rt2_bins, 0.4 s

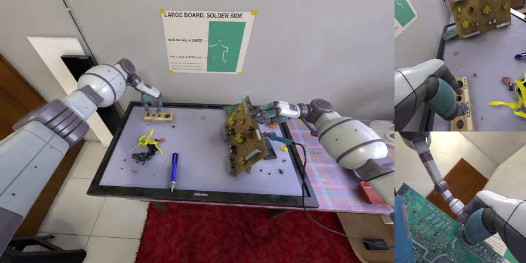R 697 -261 805, 8 80 -59, -6 60 80, 0, tips 22 52 152, 30 69 153, 8 69 153. L 884 251 683, -23 6 -97, -20 97 11, 12, tips 21 -35 153, 23 -81 155, 8 -54 93. Base. Head 0 52. Camera 231 0 1315, 62 0 -78, 0 -100 0

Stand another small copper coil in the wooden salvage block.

0 128 128 128 128 128 128 255 128 128 128 128 128 128 128 128 128 111 90 131 142 159 174 230 128 128 128 128 128 128 128 128 128 128 128 128 128 128
